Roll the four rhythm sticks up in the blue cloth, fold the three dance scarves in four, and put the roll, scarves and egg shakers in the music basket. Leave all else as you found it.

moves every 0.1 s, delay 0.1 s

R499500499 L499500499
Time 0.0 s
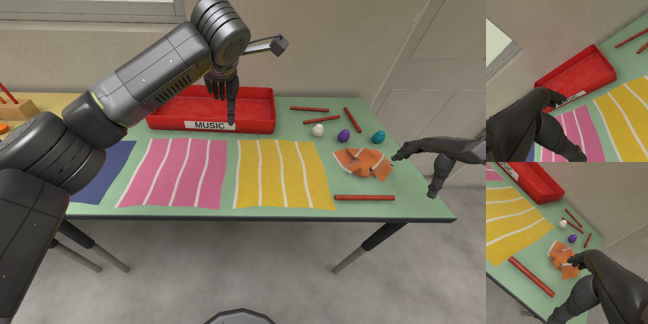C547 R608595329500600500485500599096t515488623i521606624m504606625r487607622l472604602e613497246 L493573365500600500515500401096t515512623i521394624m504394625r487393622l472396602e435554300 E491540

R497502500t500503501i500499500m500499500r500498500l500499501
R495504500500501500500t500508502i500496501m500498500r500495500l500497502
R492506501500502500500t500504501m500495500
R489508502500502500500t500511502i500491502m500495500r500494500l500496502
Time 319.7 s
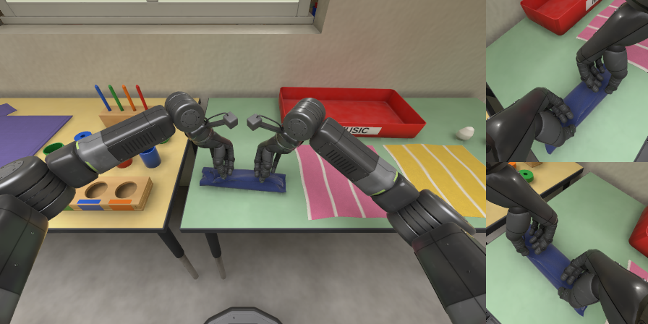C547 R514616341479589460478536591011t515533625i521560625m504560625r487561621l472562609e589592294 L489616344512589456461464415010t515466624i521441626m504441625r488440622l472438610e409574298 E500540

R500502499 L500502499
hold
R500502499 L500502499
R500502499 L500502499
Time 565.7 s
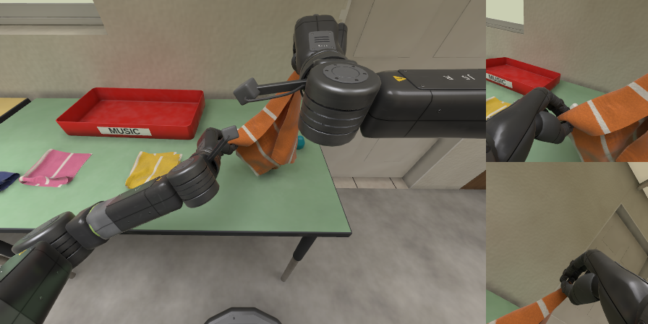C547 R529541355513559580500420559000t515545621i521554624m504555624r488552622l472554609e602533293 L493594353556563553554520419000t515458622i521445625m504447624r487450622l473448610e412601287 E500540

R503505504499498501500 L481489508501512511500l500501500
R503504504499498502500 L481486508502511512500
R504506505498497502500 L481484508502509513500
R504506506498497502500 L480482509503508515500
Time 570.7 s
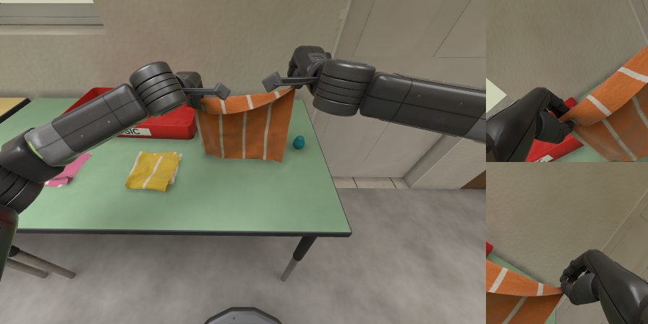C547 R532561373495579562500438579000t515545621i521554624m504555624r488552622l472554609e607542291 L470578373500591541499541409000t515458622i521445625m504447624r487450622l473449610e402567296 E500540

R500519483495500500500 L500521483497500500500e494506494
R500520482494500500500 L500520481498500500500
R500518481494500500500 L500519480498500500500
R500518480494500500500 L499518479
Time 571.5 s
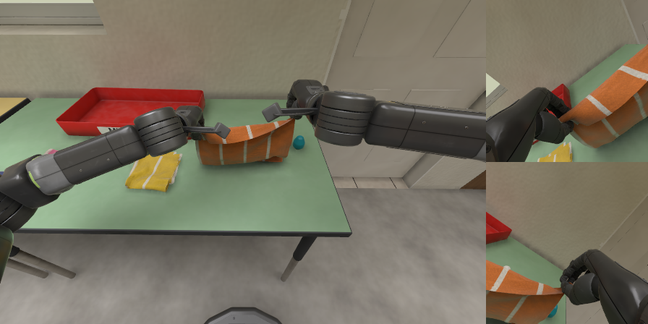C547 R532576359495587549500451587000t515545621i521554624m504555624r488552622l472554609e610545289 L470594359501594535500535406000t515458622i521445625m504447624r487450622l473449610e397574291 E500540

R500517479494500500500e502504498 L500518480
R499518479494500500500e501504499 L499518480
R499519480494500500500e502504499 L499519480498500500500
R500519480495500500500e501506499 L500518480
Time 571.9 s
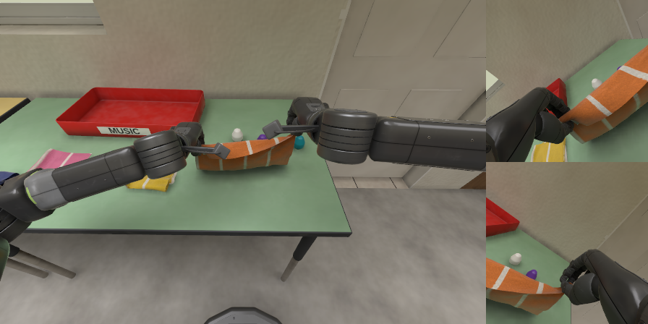C547 R532583351495590543501457590000t515545621i521554624m504555624r488552622l472554609e612547288 L470601352501594534500534406000t515458622i521445625m504447624r487450622l473449610e395578288 E500540

R500519480495500500500e501505499 L500518482
R500518480494500500500 L500517483499500501500
R500518481494500500500 L500517484
R500519481494500500500 L500516486499500500500
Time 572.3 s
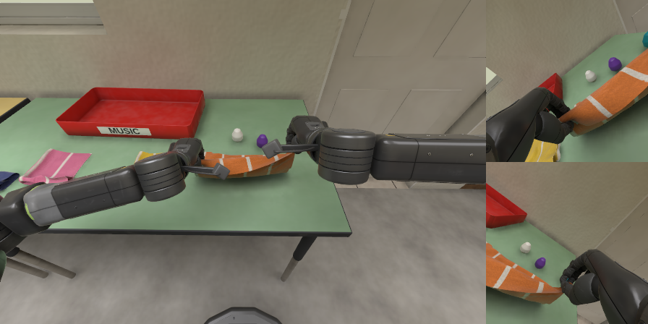C547 R532591342495594535501465594000t515545621i521554624m504555624r488552622l472554609e613549288 L470609344500595532499532405000t515458622i521445625m504447624r487450622l473449610e393582285 E500540

R500519481494500500500 L500516488
R499519481494500500500 L500516488e497505495
R500519481494500500500 L500515489
R500519481495500500500 L500513490
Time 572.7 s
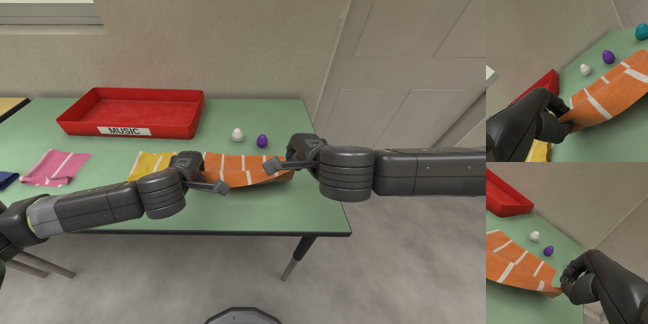C547 R532598335495596528501472596000t515545621i521554624m504555624r488552622l472554609e613552288 L470615339500595531499531405000t515458622i521445625m504447624r487450622l473449610e392584283 E500540

R500520482495500500500 L500512491
R499520482495500500500e500506501 L500511491
R500520482495500500500e498504501 L500510492
R500520482495500500500e500507500 L500509492
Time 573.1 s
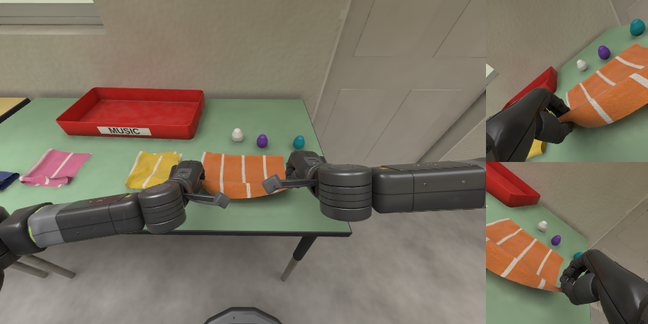C547 R532606327495598521501479598000t515545621i521554624m504555624r488552622l472554609e613555288 L470620336500595531500531405000t515458622i521445625m504447624r487450622l473449610e392587281 E500540

R500521482494500500500e500510500 L500508493
R500521483495500500500e499511500 L500507494
R499522483495500500500e499511501 L500507494
R499521484496500500500e499511501 L500506494
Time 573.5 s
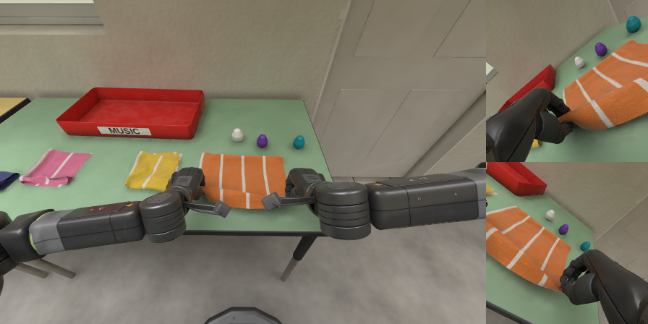C547 R532614320495599514501486599000t515545621i521554624m504555624r488552622l472554609e613559288 L470623333500595531499531405000t515458622i521445625m504447624r487450622l473449610e391588280 E500540

R500520485496500500500e499511500 L500505495
R500518487497500500500e499510500 L500504496
R500515489498500500500 L500503497
R500512491498500500500 L500503498
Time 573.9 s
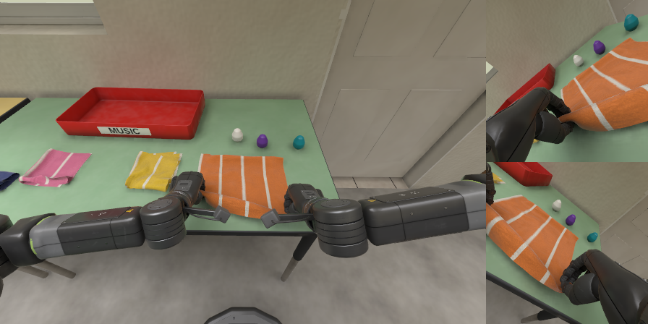C547 R532622314495599509501491600000t515545621i521554624m504555624r488552622l472554609e613563288 L470625331500595531499531405000t515458622i521445625m504447624r487450622l473449610e391589279 E500540

R500507495
L500501499
hold
hold
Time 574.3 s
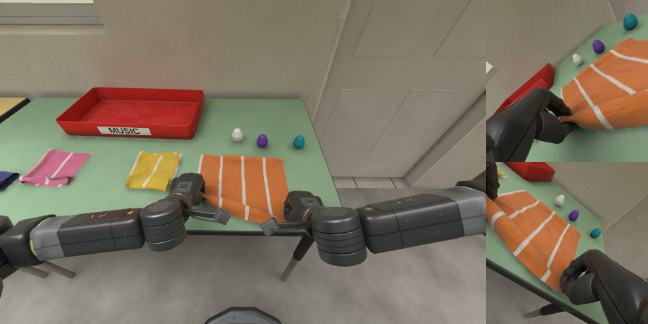C547 R532625312495600507501493600000t515545621i521554624m504555624r488552622l472554609e612565288 L470625331500595531499531405000t515458622i521445625m504447624r487450622l473449610e391590279 E500540

hold
hold
R500500501
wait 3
Rt501503499i499496499 Lt501493498l500499500
Rt501502500i499497499m500499500 L500500500t501497500i500504499m500499500r500497500l500496500
Rt501501500r500501500 L500499500t500506502i500497500m500494501r500492500l500494500
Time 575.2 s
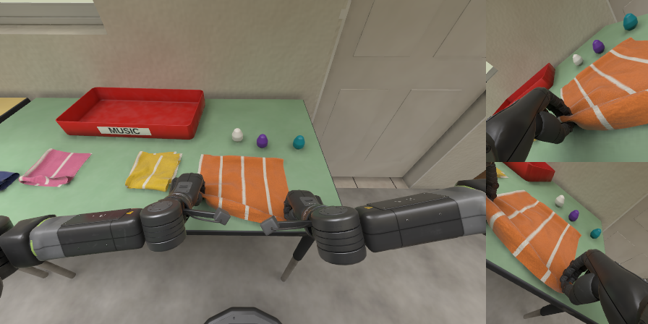C547 R532625312495600507501493600000t515545621i521554625m504555624r488552622l472554609e612565288 L470625331500595531499531405000t515458623i521445625m504447624r487450622l473449610e391590279 E500540

Rt500497501i500501500m500501500r500504500l500504500 L500498499t500508502i500496500m500493501l499490500
Rt500489502i500506501m500506501r500508499l501507500 L500498499t500511502i500494500m500493501r500491500l500495499
Rt500486502i500509501m500508501r500508499l500508500 Lt500509500i500493500m500494500r500492500l500491500
R500500499t500490502i500506501m500506501r500508500l500507500 L500499500t500505500i500496500m500497500r500495500l500495500
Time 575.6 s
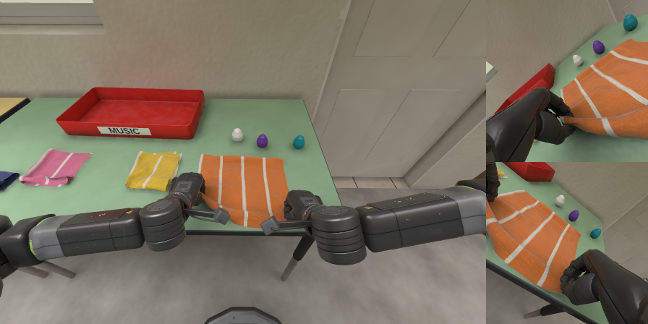C547 R532625312495600507501493600004t515539623i521557625m504558625r488557621l472558609e612565288 L470624331500595531499531405011t515466625i521440625m504440626r487441622l472440609e391589279 E500540

R500499499t500491501i500507500m500507500r500509501l500508500 L499498500t500506500i500494500m500494500r500493500l500491500
R501499500t500496500i500503500m500503500r500506501 L499497499t500503500i500497500m500497500r500497500l500496500
R502499500t500492500i500508500m500507500r500508500l500509500 L498497499t500507500i500493500m500493500r500493500l500492500
R503499500t500497500i500503500m500502500r500502500l500503500 L498498499t500503500i500497500m500497500r500497500l500497500
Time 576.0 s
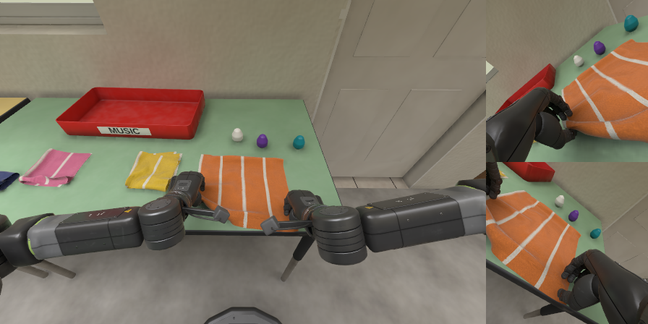C547 R532624312495600507501493600021t515529624i521565625m504565625r488566622l472567609e613564287 L470623330500595531499531405023t515472625i521435625m504434625r487434622l472432609e391589279 E500540

R503498499t500493500i500507500m500507500r500507500l500507500 L497497500t500507500i500493500m500493500r500493500l500493500
R506497499t500497500i500502500m500503500r500503500l500503500 L493496500t500503500i500497500m500497500r500497500l500497500
R512496500t500494500i500505500m500506500r500506500l500506500 L488496500t500505500i500495500m500495500r500495500l500495500
R516496500t500497500m500503500r500503500l500503500 L485496499
